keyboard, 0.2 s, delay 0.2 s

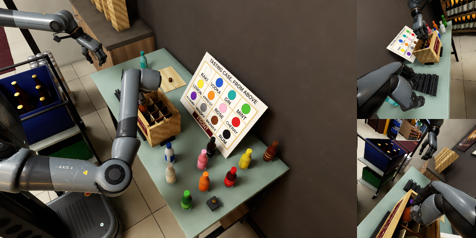R -171 721 705, -1 100 2, -50 -2 87, 11, tips 17 31 123, 24 58 125, 6 59 125, -13 42 57. L -411 687 939, 0 100 0, -97 0 24, 34, tips 17 -21 123, 26 -72 124, 6 -72 124, -13 -40 66. Base. Camera 911, 0 77 64, 100 1 0

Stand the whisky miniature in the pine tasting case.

R> f14 x11
